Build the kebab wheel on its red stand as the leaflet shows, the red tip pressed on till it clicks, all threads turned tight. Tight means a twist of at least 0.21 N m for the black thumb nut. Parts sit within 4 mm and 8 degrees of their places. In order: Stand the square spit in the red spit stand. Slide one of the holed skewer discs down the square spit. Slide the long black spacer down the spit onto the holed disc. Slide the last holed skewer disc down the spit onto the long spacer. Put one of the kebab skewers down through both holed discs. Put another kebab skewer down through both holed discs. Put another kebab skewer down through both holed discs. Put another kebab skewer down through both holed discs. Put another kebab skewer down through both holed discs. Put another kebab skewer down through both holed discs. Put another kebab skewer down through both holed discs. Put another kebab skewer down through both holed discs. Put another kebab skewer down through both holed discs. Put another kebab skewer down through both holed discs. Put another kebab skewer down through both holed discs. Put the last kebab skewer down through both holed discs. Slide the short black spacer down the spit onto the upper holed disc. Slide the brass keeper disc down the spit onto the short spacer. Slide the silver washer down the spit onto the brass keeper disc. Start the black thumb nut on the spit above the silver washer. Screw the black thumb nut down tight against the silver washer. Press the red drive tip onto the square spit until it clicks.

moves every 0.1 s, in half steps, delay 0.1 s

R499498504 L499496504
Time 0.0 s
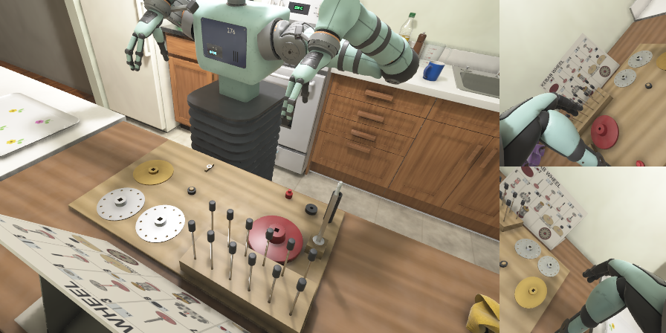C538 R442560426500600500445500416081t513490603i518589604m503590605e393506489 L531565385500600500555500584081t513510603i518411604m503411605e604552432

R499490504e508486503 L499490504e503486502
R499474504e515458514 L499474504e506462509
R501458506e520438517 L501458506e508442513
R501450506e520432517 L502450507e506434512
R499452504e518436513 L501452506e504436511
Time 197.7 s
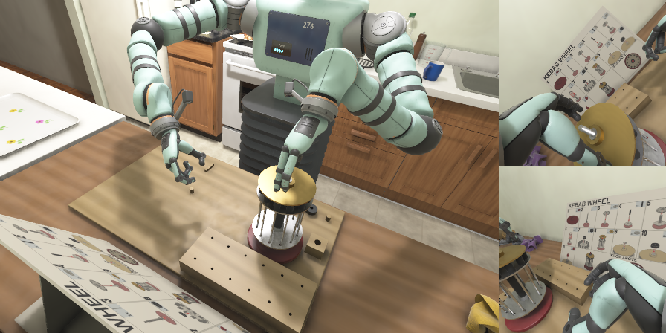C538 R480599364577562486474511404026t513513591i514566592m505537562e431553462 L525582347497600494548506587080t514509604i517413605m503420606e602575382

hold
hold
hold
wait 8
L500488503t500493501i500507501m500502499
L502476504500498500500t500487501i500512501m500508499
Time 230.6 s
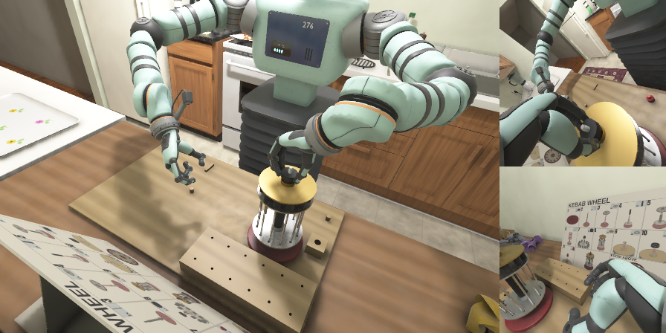C538 R480599364577562487475511404026t513513591i514566592m505537562e431553462 L525581347500600501570501429023t513479604i518442606m503445605e598545372

hold
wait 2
L500494503
Lt499490497m500501499
L502494504
hold
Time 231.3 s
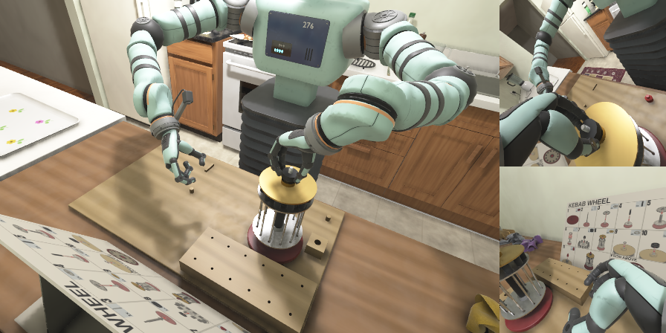C538 R480599364577562486474511404026t513513591i514566592m505537562e431553462 L525581347500600500571500429024t512480604i518442606m503445605e597545372

hold
L500494503500506500500t500492499i500507498
L500494503500512500500t500497500i500502500m500501500
L500494503500512500500t500501500i500499500m500499500
L500494503500502500500t500501500i500499500m500498500
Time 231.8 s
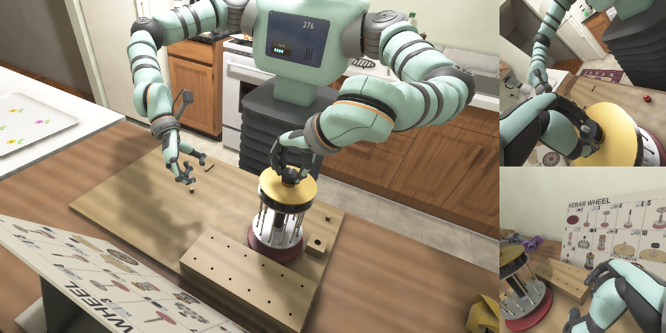C538 R480599364577562486474511404026t513513591i514566592m505537562e431553462 L525581347500600501568500426024t511480604i518442606m503444605e596545372

L501496506498460499500t500502500i500498500m500498500
L502496504498416499500t500502500i500498500m500497500
L505496504499394502500t500504499i500494499m500495500
L503498502499390502500t501503500i500496499
L500498503499390502500m500497500
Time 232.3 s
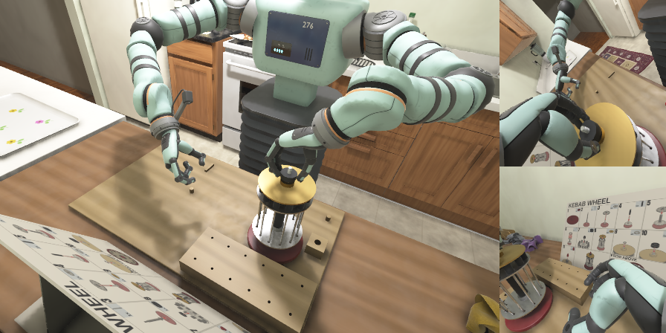C538 R480599364577562486475511404026t513513591i514566592m505537562e431553462 L525581348501600500594499467031t511483604i518438606m503440605e609545373

L499498502499390502500t501500500i499500500
L498498503499392502500
L498496506500392503500
L499496504500390503500i500501500
L499496502500390500500
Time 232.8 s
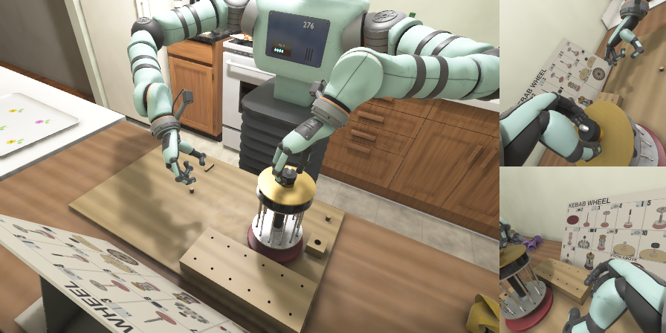C538 R480599364577562486474511404026t513513591i514566592m505537562e431553462 L525581348501600500577499564035t512484604i517436605m503437605e616536375

L499496502498390499500
L499496502498390499500
L499496502498390499500
L500496503500398497500
L500494503500436497500
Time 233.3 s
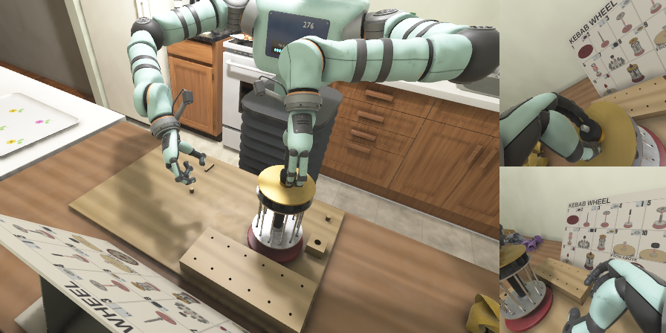C538 R480599364577562486474511404026t513513591i514566592m505537562e431553462 L525581347499600500484500599035t512484604i518437605m503437605e596527372

L502494504498476499500
hold
hold
hold
hold
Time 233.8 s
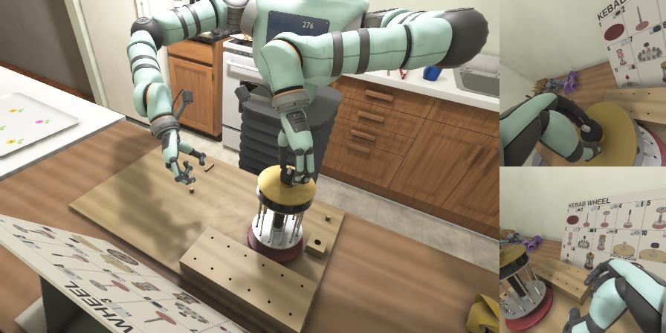C538 R480599364577562486474511404026t513513591i514566592m505537562e431553462 L525581348500600499457501590035t512484604i518437605m503437605e589523373

L499498502
L499500502
hold
hold
hold
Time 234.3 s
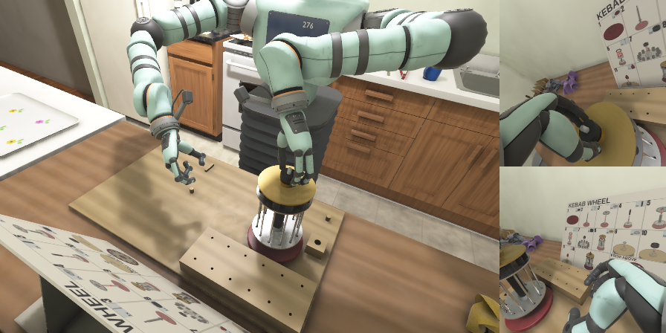C538 R480599364577562486474511404026t513513591i514566592m505537562e431553462 L525581347500600500457501590035t512484604i518437605m503437605e588523373

L500498503502494501500t501496500i500505500m500504500
L499498502502488501500
L499498502500488500500i500505500m500504500
L500496503500490500500t500496500i500501500m500504500
L502496504500494500500t500501501m500504501
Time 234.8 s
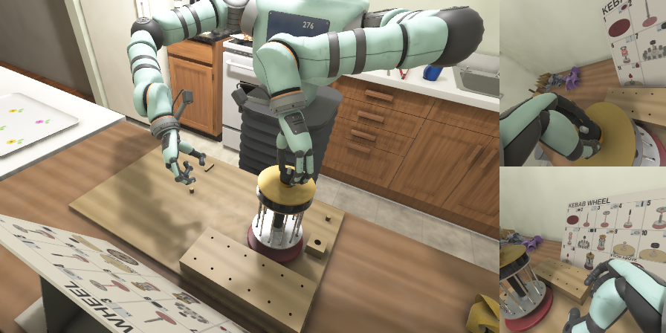C538 R480599364577562486474511404026t513513591i514566592m505537562e431553462 L525581347500600500450500587028t513481604i518441606m503442605e587522373

L500498503500504500500t500501500i500501499m500499500
L500498503500544500500t501496499i500504499m500500499
L502498504502586501500t501490498i500506499m500501499
L503498502502606501500t501489498i500508499m500503499
L504496501499610502500t500491498
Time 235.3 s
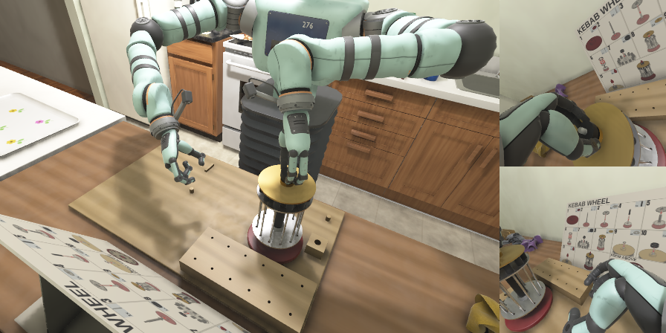C538 R480599364577562486475511404026t513513591i514566592m505537562e431553462 L524581348500600502489498599025t514480604i518442605m503442605e594527372

L504496501499610502500t499491498i500507498m501505499
L502496501499610502500
L500496503500610503500
L500496503500610503500m500504499
L500496500500610503500
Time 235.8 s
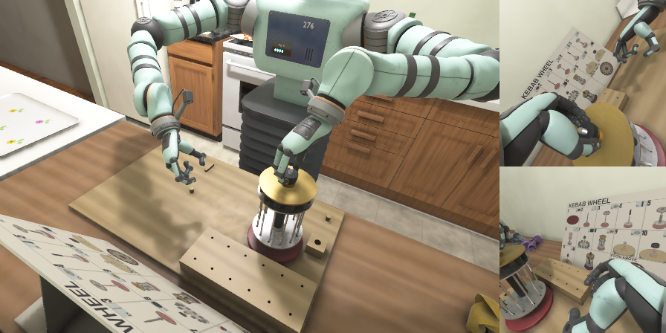C538 R480599364577562486474511404026t513513591i514566592m505537562e431553462 L525581348501600501580498560024t514480604i518444605m504443605e615537374

L500496500500610503500
L500496500500610503500
L499496502502610501500
L498496503502610501500
L496494505502604501500
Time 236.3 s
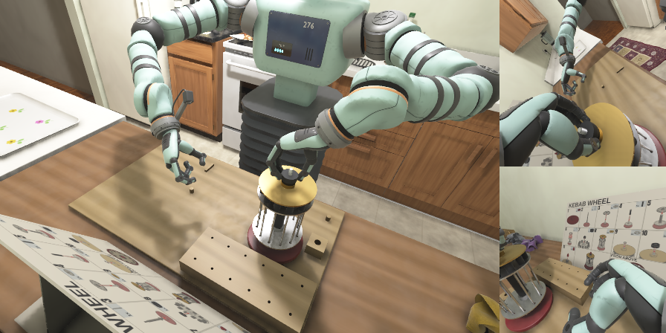C538 R480599364577562486474511404026t513513591i514566592m505537562e431553462 L525582347501600500592499462024t514480604i518444605m503443605e610545373

L496494505502566501500
hold
L501494506500504500500
Lt498494499i499504500m500503499
Lt498495499i499503500m500502499
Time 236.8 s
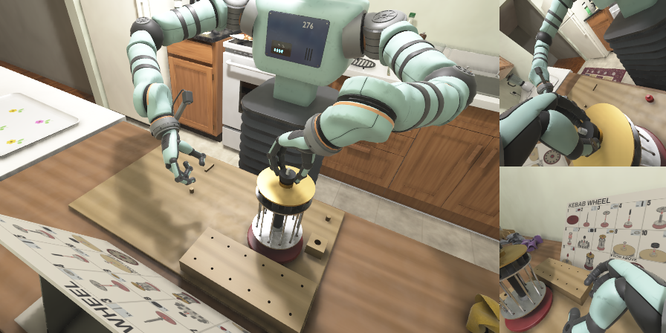C538 R480599364577562486475511404026t513513591i514566592m505537562e431553462 L525581348500600501570500429024t513480604i518444605m503443605e597545372

L500496503500506500500t500498500i500501500m500501500
L499496502500510500500t501500500i501500499m501500500
L499496502500512500500t501501500i501499499m500499500
L500496503500506500500t500502500i500498500m500498500
L500496503500464500500t499502500i500498500m500497500
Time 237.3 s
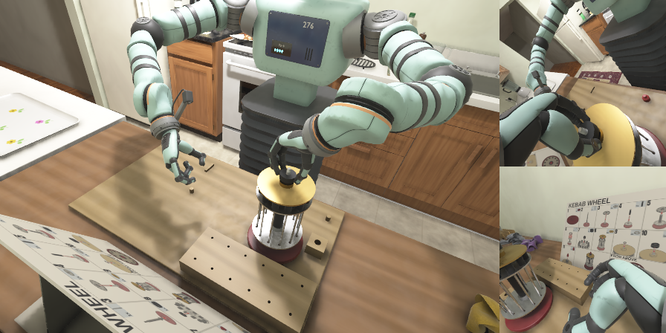C538 R480599364577562486474511404026t513513591i514566592m505537562e431553462 L525581347500600501565501424027t514482605i519442605m503441606e595545372

L500498503498418499500t499503500i500497500m500497500
L505498504498396499500m500497500
L505496504500390500500i500498500
L502496504502390501500
L498498503499390502500t499500500i499498501
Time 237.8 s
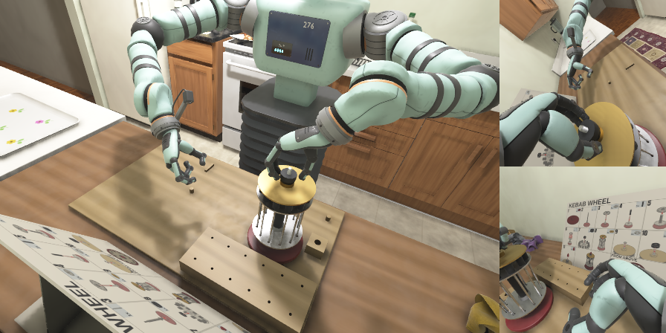C538 R480598364577562486475511404026t513513591i514566592m505537562e431553462 L525581347501600500600499496034t514485605i518439605m503437606e612544374

L498498503499392502500
L496496505502392501500
L498496503500390500500
L499496502498390499500
L500496503498390499500
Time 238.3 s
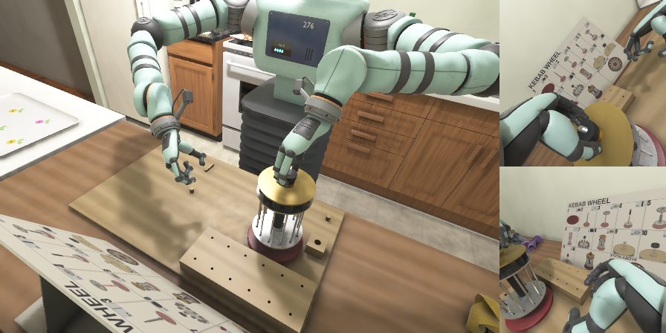C538 R480599364577562486474511404026t513513591i514566592m505537562e431553462 L525581348500600501546499589035t513485605i518437606m503437606e611533373

L500496503498390499500
L499496502498390499500
L499496502500394497500
L500494503500432497500
L500494503500474497500
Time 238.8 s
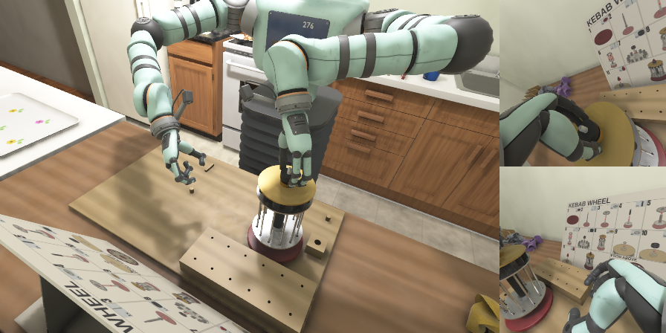C538 R480599364577562486475511404026t513513591i514566592m505537562e431553462 L524581347499600500462499592035t513485605i518437606m503437606e591525372

hold
L505496504500500500500
L503496502
Lt500497500i500504500m500503500
L500498503500494500500t500494500i500507500m500506500
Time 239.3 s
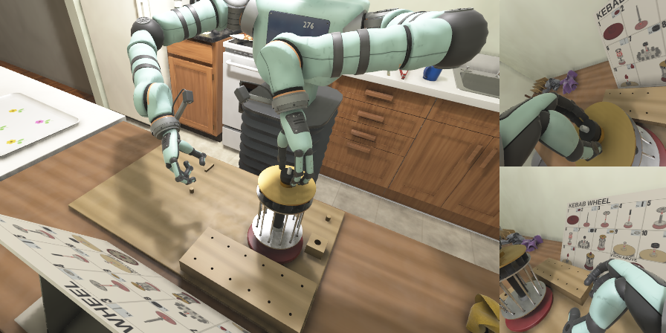C538 R480599364577562486474511404026t513513591i514566592m505537562e431553462 L525581348500600500457500590035t513485605i518437606m503437606e588523373

L500500503500490500500i500507500
L502500501500488500500t500495500i500503500m500506500
L502498501500490500500t500501500m500506500
L502498504500492500500t500499499i500503499m500501499
L502498504500500500500t501494499i500507499m500501499
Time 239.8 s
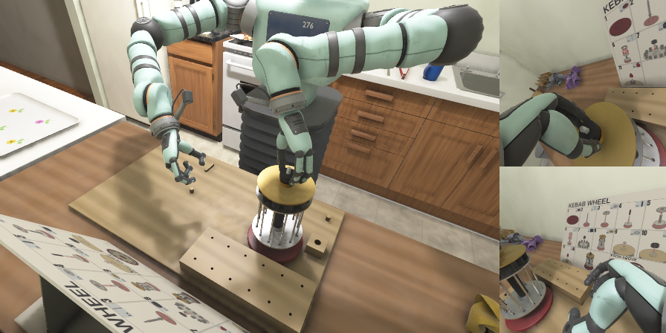C538 R480599364577562486474511404026t513513591i514566592m505537562e431553462 L525581347500600500449500586026t512482605i518442606m503445606e586522373

L502498501500540500500t501489498i500508498m500501499
L502498501500584500500t501486497i500509498m500503499
L503498502499604502500t501487497
L503498502499610502500i499510497
L503498502499610502500
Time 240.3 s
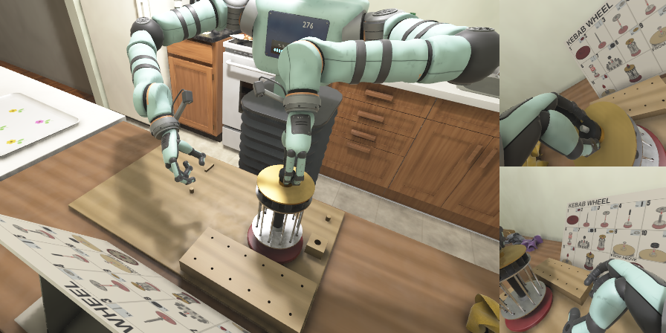C538 R480599364577562486475511404026t513513591i514566592m505537562e431553462 L525582348500600501507499600023t513480604i518443606m503445605e599529372

L502498501500612500500
L500496503500612500500
L500496503500610503500
L502496501500610503500
L500496500500610503500
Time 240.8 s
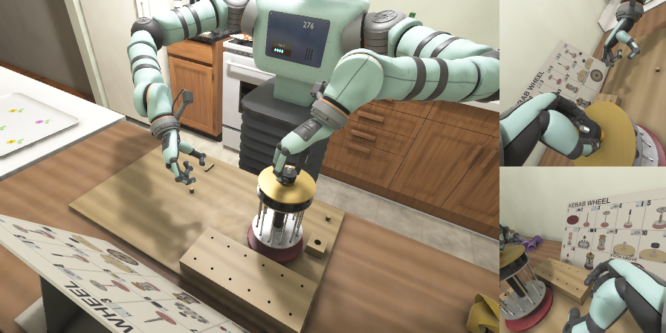C538 R480599364577562486474511404026t513513591i514566592m505537562e431553462 L525582348501600500590499544023t513480604i517443606m503445605e617537375

L499496502500610503500
L499496502500610503500
L499496502499612502500t499489497
L498496503499606502500
L499496504500570500500
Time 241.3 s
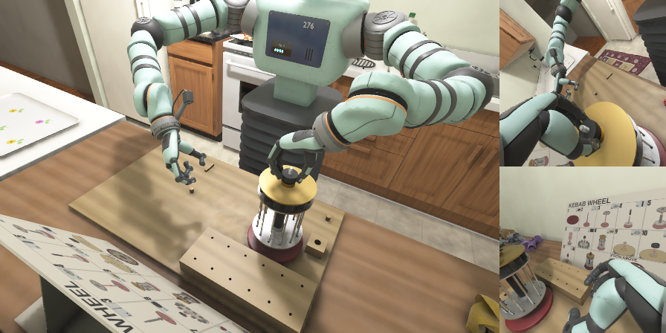C538 R480599364577562486474511404026t513513591i514566592m505537562e431553462 L525582347499600500583501445024t513480604i517443606m503445605e606545373

L499496504498526499500
hold
hold
hold
hold
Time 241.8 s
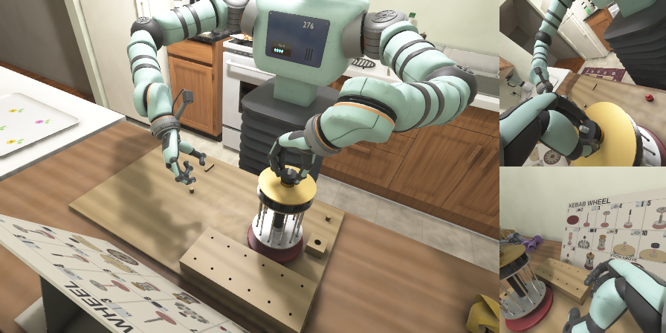C538 R480599364577562486475511404026t513513591i514566592m505537562e431553462 L525582347500600500570500429024t512480604i517443606m503445605e597545372

L500494503
hold
hold
L502494504500506500500t501491498i500508498
L502494504500512500500t500496500i500503500m500501500
L500494503500512500500t500501500i500499500m500499500
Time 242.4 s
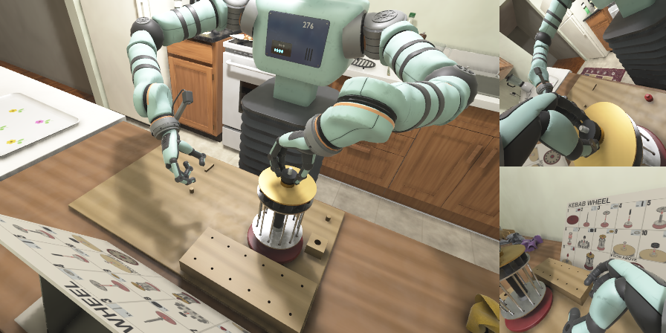C538 R480599364577562486474511404026t513513591i514566592m505537562e431553462 L525582347500600500569500428024t512480604i517443606m503445605e597545372

L500494503500502500500t500501500i500499500m500499500
L499496504500460500500t500502500i500499500m500498500
L500498503498416499500t500502500i500498500m500497500
L503498502500394500500t500504500i500495500m500494500
L505496504500390500500
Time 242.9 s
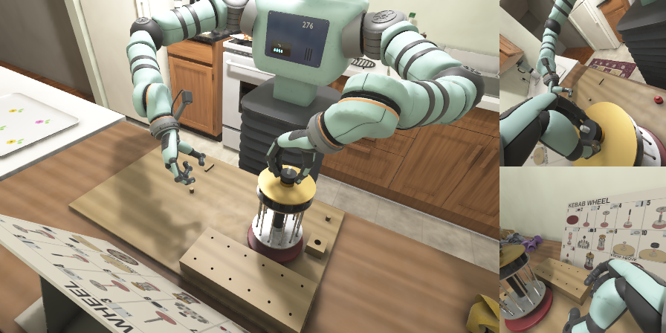C538 R480599364577562486475511404026t513513591i514566592m505537562e431553462 L525582347501600500590499457030t512483605i518440606m503441606e608545373

L503496502499390502500t500502500i500498499
L498496503499390502500t501500500
L496498505500392503500
L498496503500392503500
L499496502500390500500
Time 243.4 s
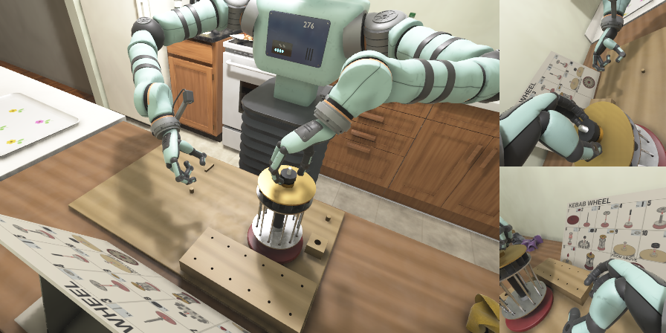C538 R480599364577562486474511404026t513513591i514566592m505537562e431553462 L525582348501600500583499556035t513485604i518437605m503437606e616535375

L499496502500390500500
L499496502500388500500
L500496503498388499500e408460489
L500496503500390497500
L499494502500398497500
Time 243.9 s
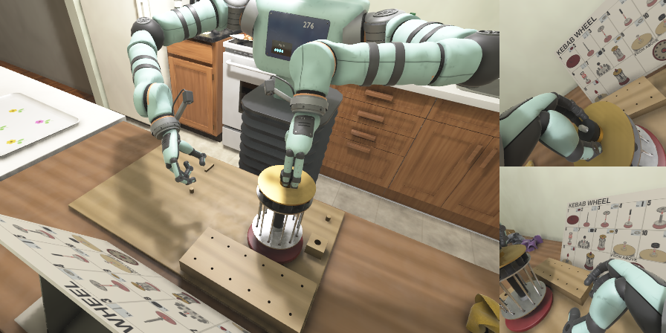C538 R480599364577562486475511404026t513513591i514566592m505537562e431553462 L525582348499600501504499600035t513485604i518437605m503437606e601528372

L500494503498436499500
L502494504498476499500
L503496502
hold
L503498502501500498500t500497500i500502500m501503500
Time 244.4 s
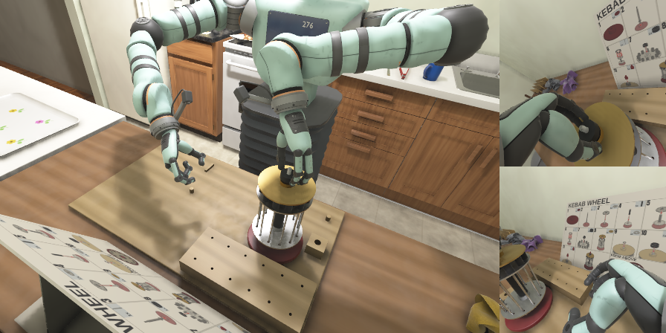C538 R480599364577562486475511404026t513513591i514566592m505537562e431553462 L525581348499600500457500590035t513485604i518437605m503437606e588522373

L502500501501494498500t500495500i500504500m501506500
L502500501501490498500t500495500i500504500
L502500501501488498500t500495500i500504500m500506500
L502498501500490500500t500501500i500499500m500503500
L500498503500492500500t500496499i500502500m500501499
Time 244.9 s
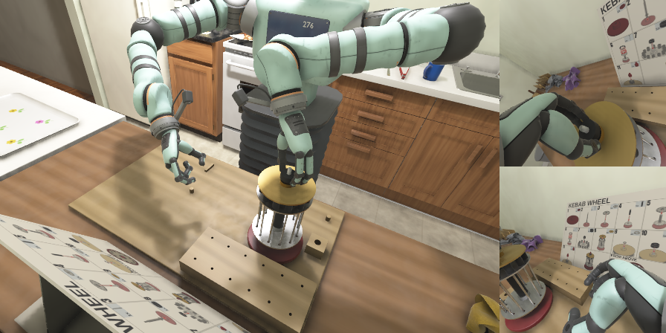C538 R480599364577562486474511404026t513513591i514566592m505537562e431553462 L525582347501600501451500587027t513481605i518440605m504443606e586521373

L500498503500502500500t501491498i500504499m500502498
L500498503500544500500
L502498501502588501500t500494499i500503499
L503496502500606503500t500494499i500504499
L506496502500610503500t500493498i500505499m500503499
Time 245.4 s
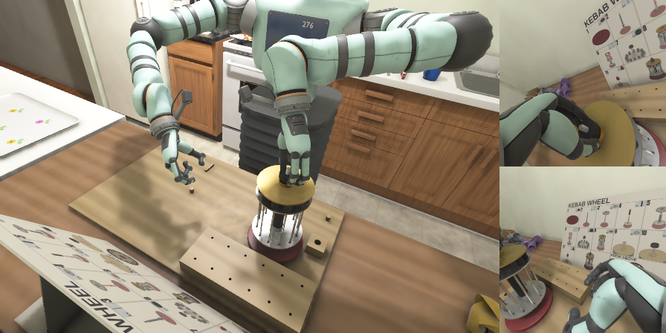C538 R480599364577562486475511404026t513513591i514566592m505537562e431553462 L525582347501600501479499598026t513480604i518440605m504443605e594525372

L503496502499610502500t500491498i500506499
L500496503499612502500t500490498m500504499
L500496503500612503500i500507499
L500496503500610503500
L500496500500610503500t499491498
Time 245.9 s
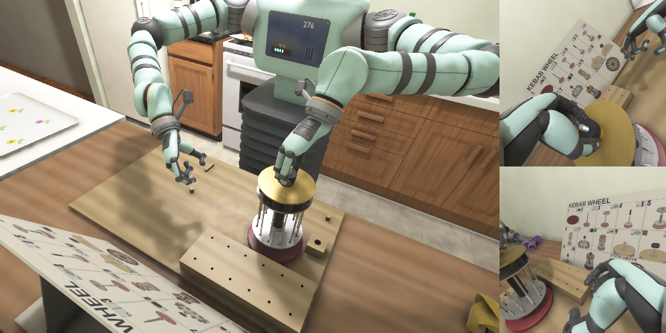C538 R480599364577562486474511404026t513513591i514566592m505537562e431553462 L525582348502600501580498560025t514479604i518440605m503443605e617536375

L500496500502610501500
L499496502502610501500
L498496503500612503500
L499496504500612503500
L499496504500604500500
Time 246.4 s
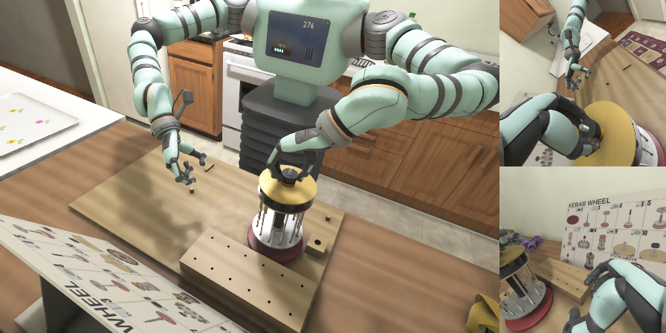C538 R480599364577562486474511404026t513513591i514566592m505537562e431553462 L525582347501600501596499471025t513479604i518441605m503443605e610543373

L499494504500564500500
L499494504
L502496504498504499500t500492498i499506498
Lt500494499i499505499m500502500
L502494504
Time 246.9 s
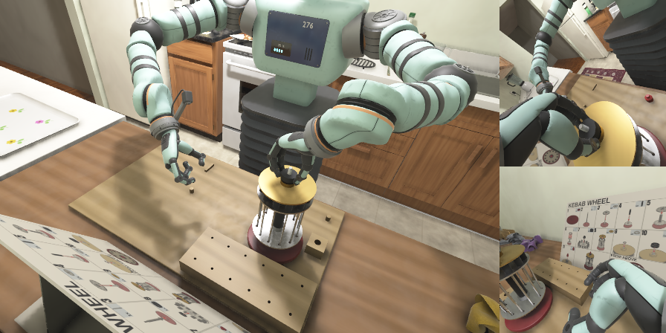C538 R480599364577562486475511404026t513513591i514566592m505537562e431553462 L525582347500600501570500429025t513479604i518441605m503443605e597544372

Lt500494499i500504499
L500496503500504500500t500498500i500502500m500501500
L500496503500510500500t500500499i500499500m500500499
L500496503500512500500t500501500i500499500m500499500
Lt500502500i500498500m500498500
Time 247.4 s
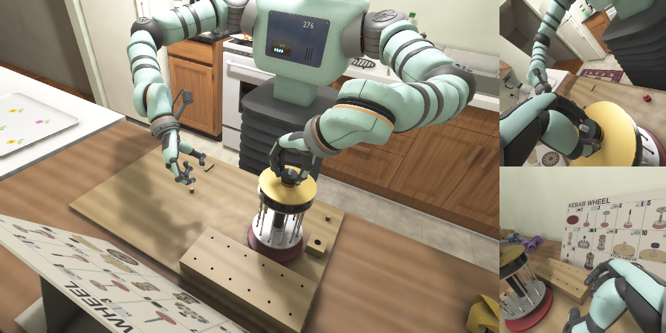C538 R480599364577562486474511404026t513513591i514566592m505537562e431553462 L525582347500600501568500426027t513481604i518440605m503443605e596544372

L502496504498468499500t500502500i500498500m500497500
L502498504498426499500t500502500i500498500
L503496502500406500500i500499500
L503496502500400500500m500497500
L502498504499400502500t500501500
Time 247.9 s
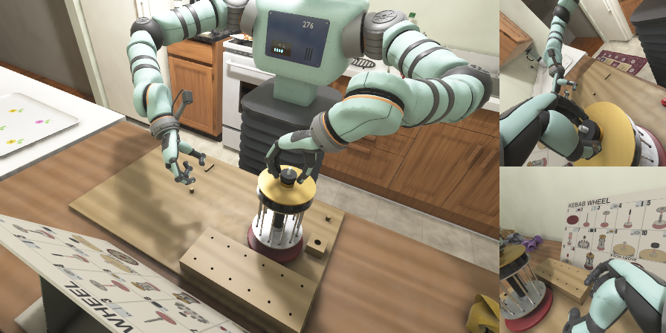C538 R480599364577562486475511404026t513513591i514566592m505537562e431553462 L525582347501600500592499460032t513483604i518437605m503440605e607544373

L499498504499400502500
L498496503499400502500
L498496503500402500500
L500496503500402500500
L499496502499400502500
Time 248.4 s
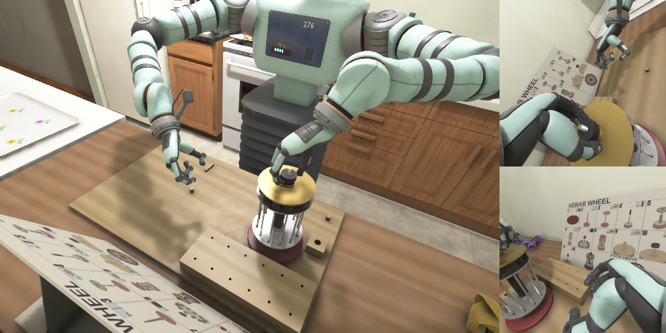C538 R480599364577562486474511404026t513513591i514566592m505537562e431553462 L525582347502600501581498558034t513484604i518437605m503437605e616534375

L499496502499400502500
L499496502498400499500
L500496503500400497500
Re501500498 L500496503500400497500e408460493
L500496503500400497500
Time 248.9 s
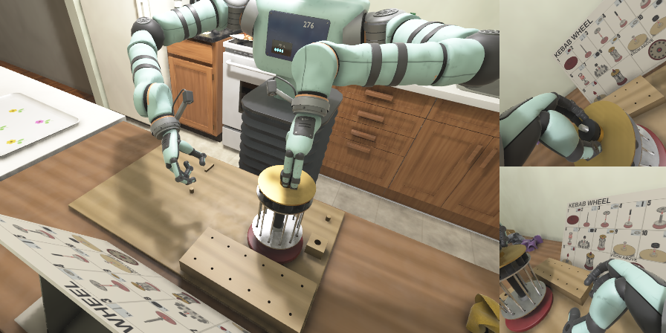C538 R480599364577562486474511404026t513513591i514566592m505537562e431553462 L525582347500600501510499599034t513484604i518437605m503437605e603529372

L500496503500404497500
L500494503498438499500
L500494503498476499500
hold
hold
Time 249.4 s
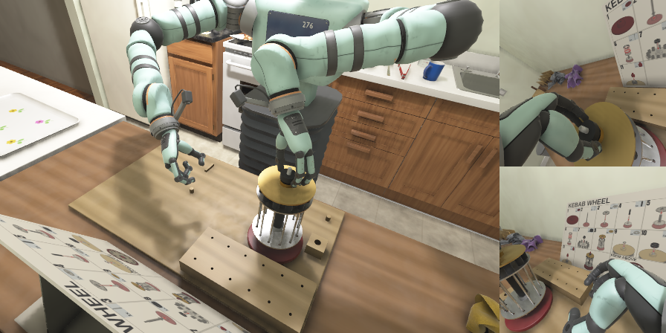C538 R480599364577562486475511404026t513513591i514566592m505537562e431553461 L525582347500600500447500585035t513484604i518437605m503437605e585520374

hold
hold
L500498503
L500500503
hold
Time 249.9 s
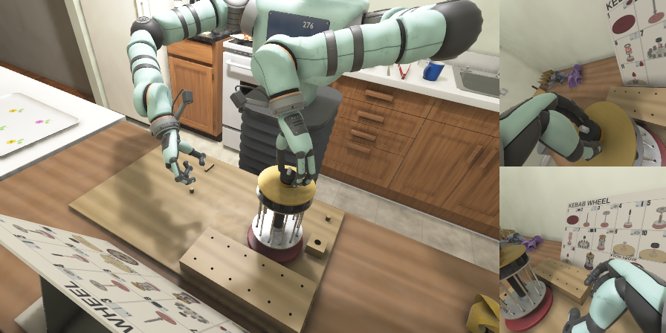C538 R480599364577562486474511404026t513513591i514566592m505537562e431553461 L525582347501600500447500585035t513484604i518437605m503437605e585520374

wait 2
L500496503t500495500i500505500m501505500
L499494504500502503500
Li500506500m500505500
L503496502500502500500t500501500i500501500m500505500
Lm500505500
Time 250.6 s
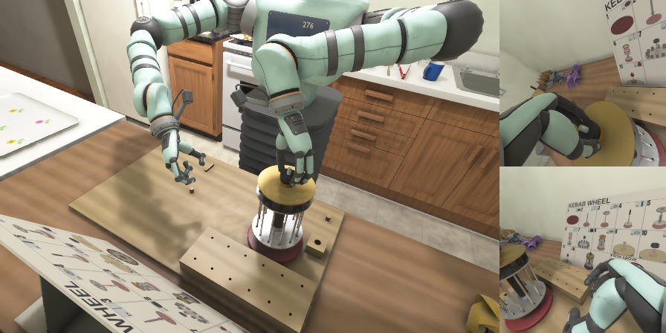C538 R480599364577562486474511404026t513513591i514566592m505537562e431553461 L525582348499600500448499585028t513481605i518440606m504442605e585520374

L500496503500502500500t500499500i500502500m500501500
L500498503500506500500t500488498i500509498m500502499
L500498503500514500500t501479495i500513496m500504498
L500498503500548500500t501479494i499513496m500506497
L502496501499586502500i499514496
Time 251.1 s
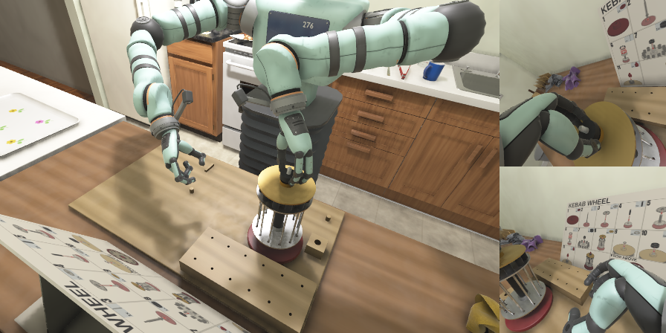C538 R480599364577562486475511404026t513513591i514566592m505537562e431553461 L525582348500600501453499588025t513481604i518443605m503444605e587521373

L503496502499604502500t501480494i499515496m500507498
L503496502499608502500t501477493i500517495
L503496502502610501500t501475491i500519493m501508497
L500496503502604501500t501474490i499519493
L499496502499578502500
